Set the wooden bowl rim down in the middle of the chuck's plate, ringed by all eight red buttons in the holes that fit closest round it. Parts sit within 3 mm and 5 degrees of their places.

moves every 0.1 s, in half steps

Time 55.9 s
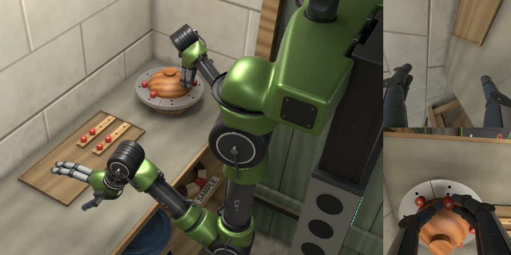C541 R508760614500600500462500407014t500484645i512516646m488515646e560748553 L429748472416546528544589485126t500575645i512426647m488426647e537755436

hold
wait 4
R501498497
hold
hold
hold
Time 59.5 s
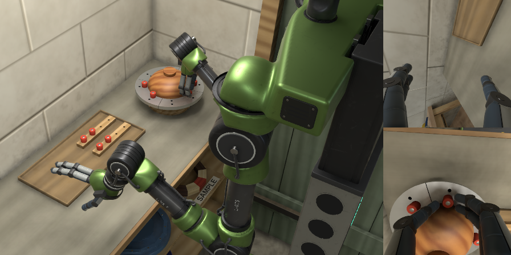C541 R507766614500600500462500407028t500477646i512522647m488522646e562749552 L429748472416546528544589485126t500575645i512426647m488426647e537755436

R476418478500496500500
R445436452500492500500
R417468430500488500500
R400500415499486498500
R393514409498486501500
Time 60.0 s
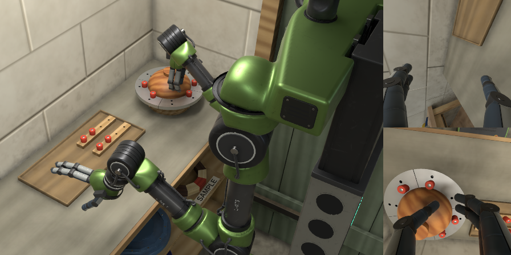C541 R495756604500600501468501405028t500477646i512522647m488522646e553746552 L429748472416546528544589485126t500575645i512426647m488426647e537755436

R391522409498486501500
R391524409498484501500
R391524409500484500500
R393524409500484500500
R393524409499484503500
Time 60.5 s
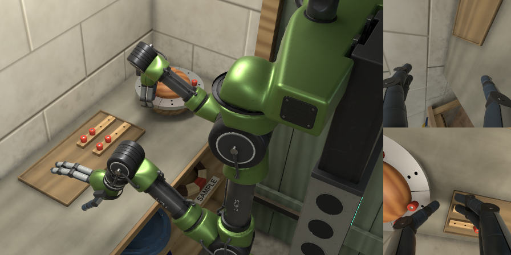C541 R471761585501600500479501402028t500477646i512522647m488522646e542742546 L429748471416546528544589485126t500575645i512426647m488426647e537755436

R392524410499484503500
R392524410499486503500
R392524410498486501500
R393524409498484501500
R395526411499484503500
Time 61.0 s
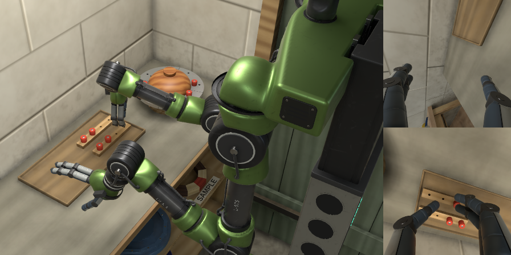C541 R448766566501600500490500401028t500477646i512522647m488522646e528733539 L429748471416546528544589485126t500575645i512426647m488426647e537755436

R406532421499486503500
R421538434499490503500
R451540458
R476536478499496503500
R494526494
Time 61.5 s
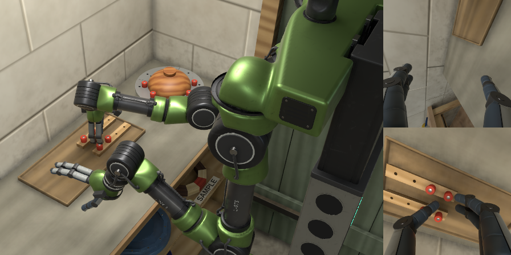C541 R432774553501600500497500400028t500477646i512522647m488522646e518724534 L429748471416546528544589486126t500575645i512426647m488426647e537755436

R500514500
hold
hold
R503500501
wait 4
R504498502
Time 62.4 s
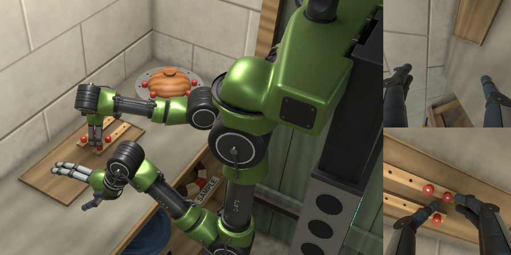C541 R432776553500600500498500400028t500477646i512522647m488522646e518724534 L429748471416546528544589486126t500575645i512426647m488426647e537755436

hold
hold
hold
R503506501
R503516501
R504526499
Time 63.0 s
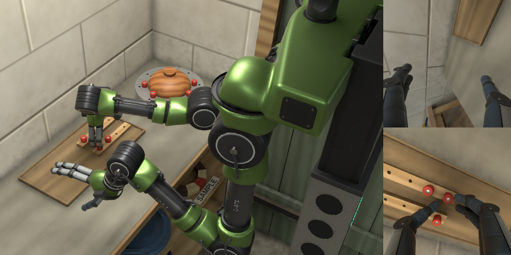C541 R432778553500600500498500400028t500477646i512522647m488522646e518724534 L429748471416546528544589486126t500575645i512426647m488426647e537755436

R504530499
R503526501
R503518501
hold
R503502501
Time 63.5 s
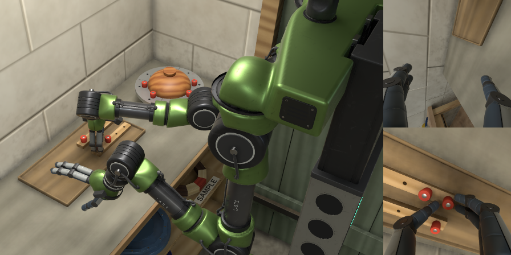C541 R432783553500600500497500400028t500477646i512522647m488522646e519725534 L429748471416546528544589486126t500575645i512426647m488426647e537755436

hold
Rt500505500i500492500m500492500
Ri500490500m500490500
Rt500505500i500495500m500495500
Rt500505500i500495500m500495500
Rt500501500i500499500m500499500
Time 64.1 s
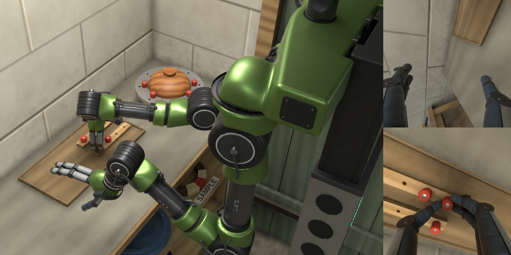C541 R432783553500600500497500400017t500482646i512515647m488515647e519725534 L429748471416546528544589486126t500575645i512426647m488426647e537755436

Rt500503499i500496499m500496499
Rt500506497i500494497m500494497
Ri500494498m500495498
R503490501t500507497i500494498m500494498
R503476501t500506498
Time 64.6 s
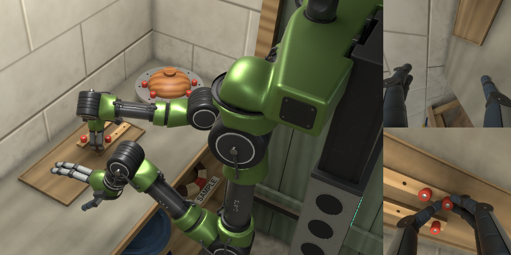C541 R432783553500600500498500400014t500483645i512514646m488514646e519725534 L429748471416546528544589486126t500575645i512426647m488426647e537755436

R504456507500502500500
R508438516500504500500
R519434540500512500500
R532440572500520500500
R544452600500530500500
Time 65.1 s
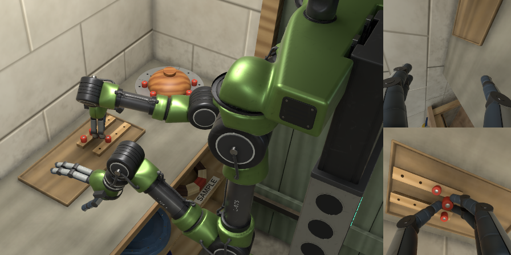C541 R435772559500600500492500400014t500483645i512514646m488514646e519725536 L429748471416546528544589486126t500575645i512426647m488426647e537755436

R552458617499534498500
R552462621499536498500
R554464620499536498500
R554464620502534499500
R554464620502534499500
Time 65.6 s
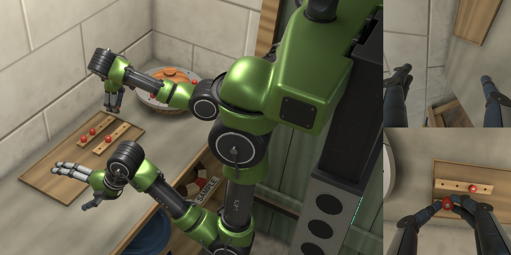C541 R445764584500600499467499406014t500483645i512514646m488514646e522726548 L429748471416546528544589485126t500575645i512426647m488426647e537755436

R552464621502534499500
R552466621500536500500
R552470621500536500500
R555476622500536500500
R553478623502536499500
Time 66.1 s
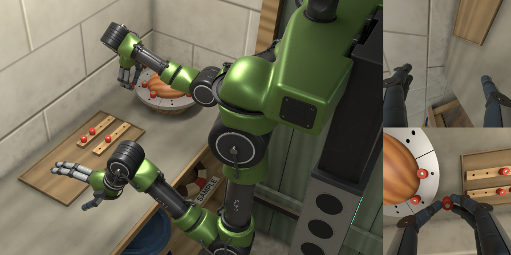C541 R456757610500600499444499417014t500483645i512514646m488514646e523723561 L429748471416546528544589485126t500575645i512426647m488426647e537755436

R553482623502536499500
R553486623502536499500
R555490622500536500500
R549498609500532500500
R541510588501526502500
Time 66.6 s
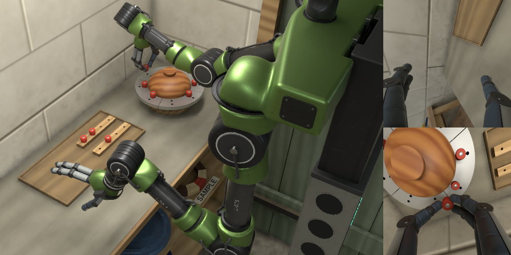C541 R467755636500600499424500435014t500483645i512514646m488514646e524714576 L429748472416546528544589485126t500575645i512426647m488426647e537755436

R528522558501518502500
R515524531
R508520512
R503512501502502499500
R502508499
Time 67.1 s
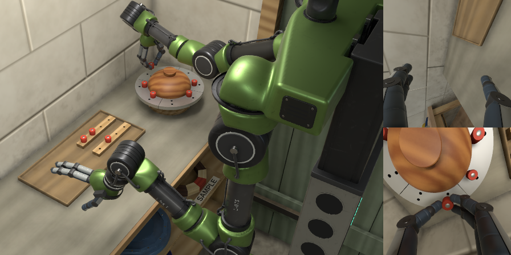C541 R471759643500600500419500441014t500483645i512514646m488514646e525712581 L429748472416546528544589485126t500575645i512426647m488426647e537755436

hold
hold
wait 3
R502498496
R501498494
hold
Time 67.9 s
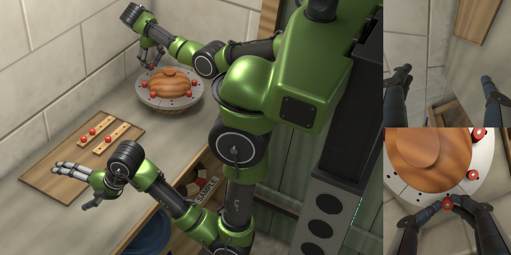C541 R470760643500600500419500442014t500483645i512514646m488514646e525712581 L429748472416546528544589485126t500575645i512426647m488426647e537755436

hold
R502498499
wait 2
R501508497
R501520497
R499528496
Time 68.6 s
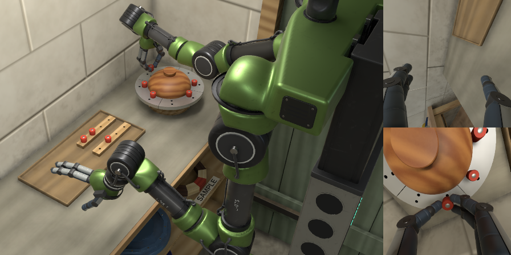C541 R470762643500600500419500442014t500483645i512514646m488514646e525712581 L429748472416546528544589485126t500575645i512426647m488426647e537755436

R501528497
R501522497
R503518498
R503514498
R502514499
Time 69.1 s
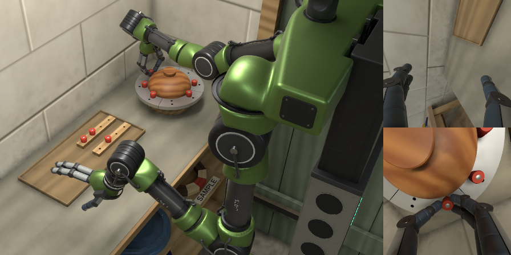C541 R470767643500600500419500442014t500483645i512514646m488514646e525712580 L429748472416546528544589485126t500575645i512426647m488426647e537755436

R502512499
R502510499
hold
hold
hold
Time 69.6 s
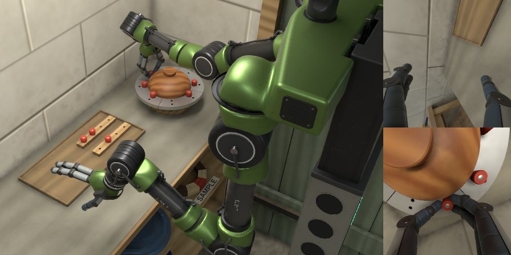C541 R470769643500600500419500442014t500483645i512513646m488514646e525712580 L429748472416546528544589485126t500575645i512426647m488426647e537755436

Rt500503499i500497499m500497499
Rt500499500i500500501m500499500
Rt500499500i500502500m500502500
Rt500498500i500503500m500503500
Rt500497500i500504500m500505500
Rt500495500i500507500m500507500
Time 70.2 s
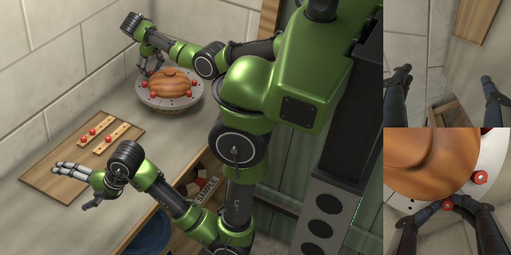C541 R470769643500600500419500442019t500480645i512516647m488516646e525712580 L429748472416546528544589485126t500575645i512426647m488426647e537755436

hold
Rt500498500
hold
Ri500501500
R502488499i500501500
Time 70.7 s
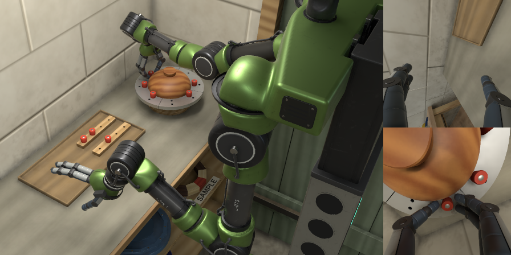C541 R470769643500600500419500442029t500476645i512522647m488522646e525712580 L429748472416546528544589485126t500575645i512426647m488426647e537755436

R502472499
R502444499
R502418499
R482400502506508513500
R446396509519522533500
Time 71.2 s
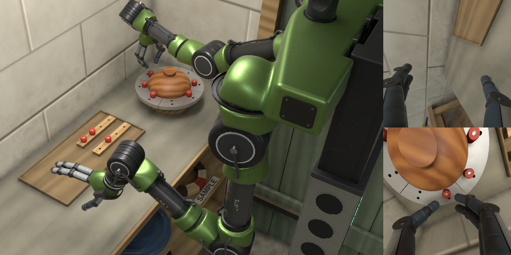C541 R468755643496600502417498444029t500476645i512522647m488522646e524711581 L429748472416546528544589485126t500575645i512426647m488426647e537755436

R416414507525540550500
R402442497528558561500
R408468483521570562500
R417486475516576561500
R428496466509578558500
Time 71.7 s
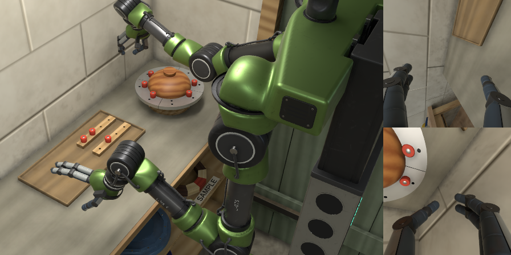C541 R448745642463588529407467482029t500476645i512522647m488522646e522712577 L429748472416546528544589485126t500575645i512426647m488426647e537755436

R435502459499578558500
R439508442488578555500
R442514428474578552500
R446516413466578546500
R459520407460578541500
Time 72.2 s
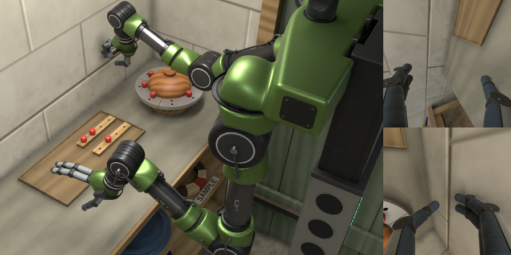C541 R435747629453577544432437537029t500476645i512522647m488522646e521716571 L429748472416546528544589485126t500575645i512426647m488426647e537755436

R477524405457580530500
R494526411460584519500
R512526419465588508500
R527526428473590499500
R525524439477594501500
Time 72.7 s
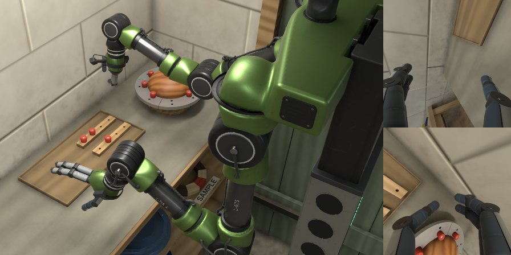C541 R435753611475584548478447582029t500476645i512522647m488522646e521719564 L429748471416546528544589485126t500575645i512426647m488426647e537755436

R503516450482598512500
R472510454482604528500
R444506451481608544500
R430506436471608550500
R427510414456604550500
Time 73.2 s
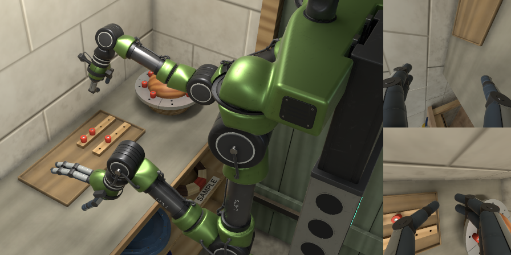C541 R425756598491590543560471574029t500476645i512522647m488522646e520721558 L429748471416546528544589485126t500575645i512426647m488426647e537755436

R438526390441598541500
R454548363426590526500
R479572366428574511500
R509588392443550494500
R525588432464528488500
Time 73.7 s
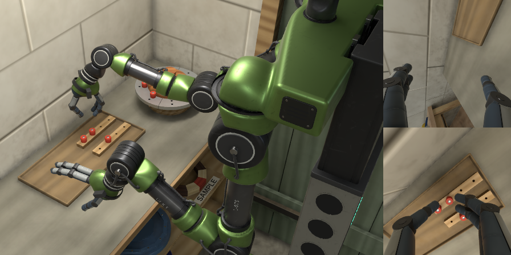C541 R421769574497600505591501542029t500476645i512522647m488522646e521723553 L429748471416546528544589486126t500575645i512426647m488426647e537755436

R521566467481512489500
R511540488492504495500
R506520498
hold
R503502501
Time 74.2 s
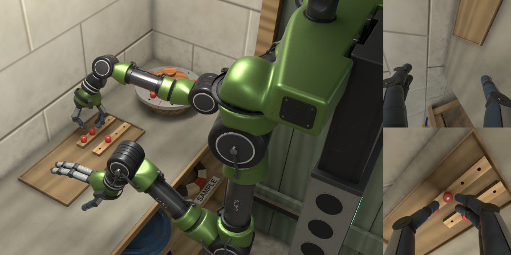C541 R423776571500600500592500539029t500476645i512522647m488522646e522725553 L429748471416546528544589485126t500575645i512426647m488426647e537755436

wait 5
R504498502
hold
hold
hold
hold
R502506499
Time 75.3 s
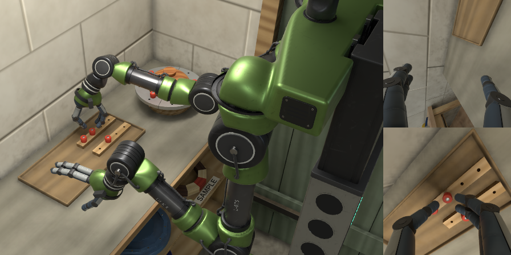C541 R423776571500600500592500539029t500476645i512522647m488522646e522725553 L429748471416546528544589485126t500575645i512426647m488426647e537755436

R502516499
R502526499
R503530501
R503526501
R503518501
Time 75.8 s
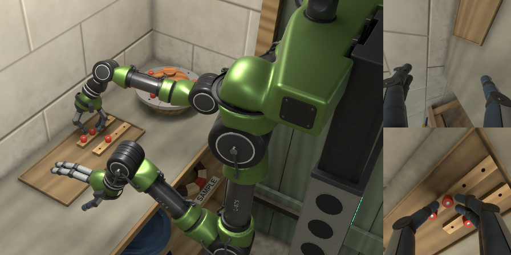C541 R423781571500600500592500539029t500476645i512522647m488522646e522725553 L429748471416546528544589485126t500575645i512426647m488426647e537755436

hold
hold
hold
R502498499t500503500i500496500m500496500
Rt500510500i500490500m500490500
Rt500502499i500497499m500498499
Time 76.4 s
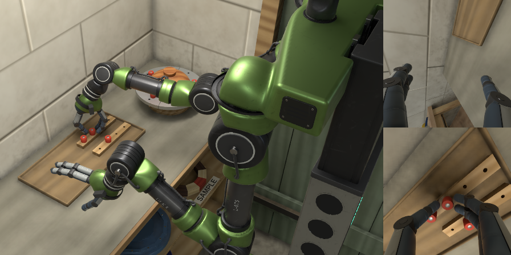C541 R423783571500600500592500539023t500480645i512519647m488519646e522725553 L429748471416546528544589485126t500575645i512426647m488426647e537755436

Rt500501500i500497500m500498500
Rt500501500i500499500
Rt500505499i500496499m500496499
Rt500507498i500494498m500494499
Rt500499500i500499500m500496500
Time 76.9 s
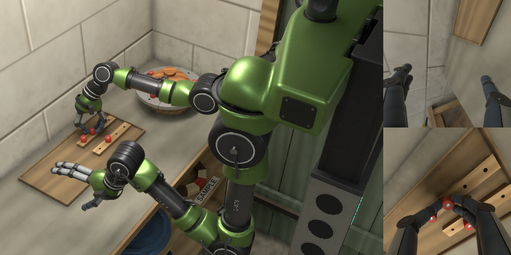C541 R423783571500600500592500539015t500483645i512515646m488516646e522725553 L429748471416546528544589485126t500575645i512426647m488426647e537755436

Rt500501500i500499500m500500501
Rt500504499i500497499m500498499
R503496501t500506498i500496498
R503484501t500506498i500495498m500496498
R504466502i500496499
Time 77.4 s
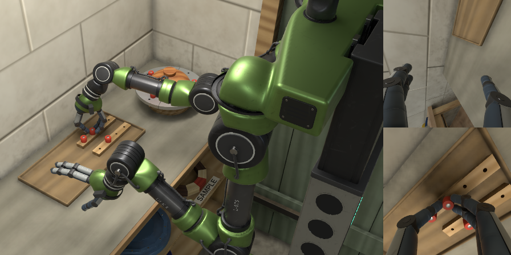C541 R423782571500600500592500539015t500484644i512515646m488516646e522725553 L429748471416546528544589485126t500575645i512426647m488426647e537755436

R511444510
R521430522
R543430551
R563440578
R579450599
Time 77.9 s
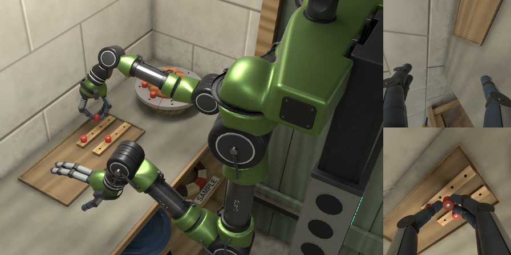C541 R428769578500600500592500539014t500484644i512515646m488516646e525727556 L429748471416546528544589486126t500575645i512426647m488426647e537755436

R585454605
R583454606
R583456606
R583458606
R585460605
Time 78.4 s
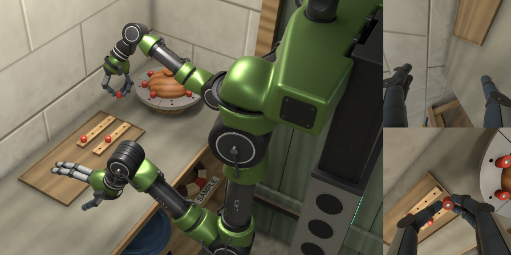C541 R446760601499600500592501539014t500484644i512515646m488516646e533730565 L429748471416546528544589485126t500575645i512426647m488426647e537755436

R586462606
R586464606
R587466608
R586470606
R587472608
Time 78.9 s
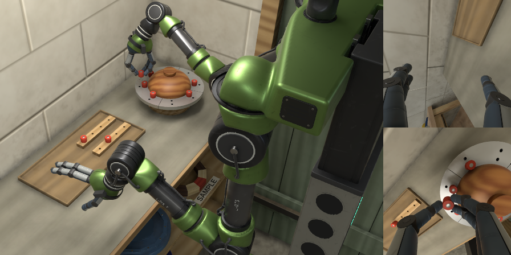C541 R464753624500600500592500539014t500484644i512515646m488516646e540729576 L429748472416546528544589485126t500575645i512426647m488426647e537755436

R586478606
R586492606
R581510603
R571528587
R556538568
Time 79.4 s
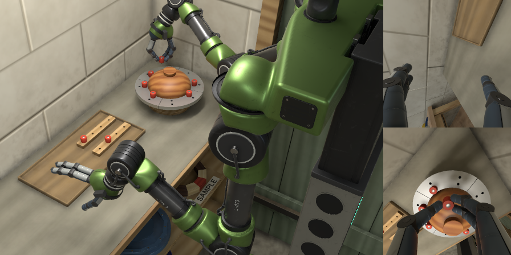C541 R481753646500600500592500539014t500484644i512515646m488516646e547725588 L429748472416546528544589485126t500575645i512426647m488426647e537755436

R536538541
R520532520
R506520506
R503512501
hold
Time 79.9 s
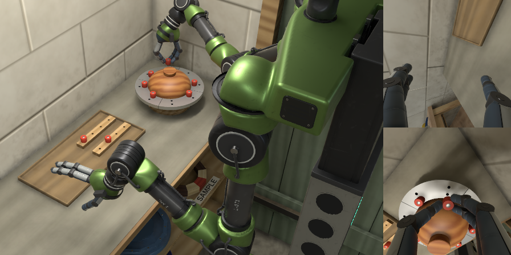C541 R486759652500600500592500539014t500484644i512515646m488516646e549725590 L429748472416546528544589485126t500575645i512426647m488426647e537755436

R502502499
hold
hold
R501498497
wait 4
R499498496
hold
